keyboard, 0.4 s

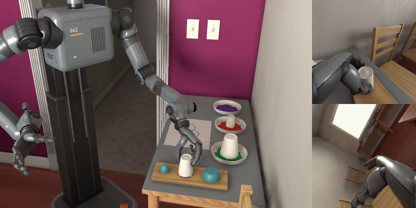R -378 562 807, 81 -5 -58, -55 25 -80, 96, tips 17 -13 122, 29 106 123, 6 107 125, -18 107 121. L 122 737 998, -26 81 -52, -90 0 44, 45, tips 17 -13 123, 26 -74 125, 6 -76 125, -14 -43 57. Base. Camera 813, 0 44 90, 100 0 0

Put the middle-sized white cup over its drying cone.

L> r4 w1 z5 thumb 0 6 0 index 0 -6 1 middle 0 -6 1
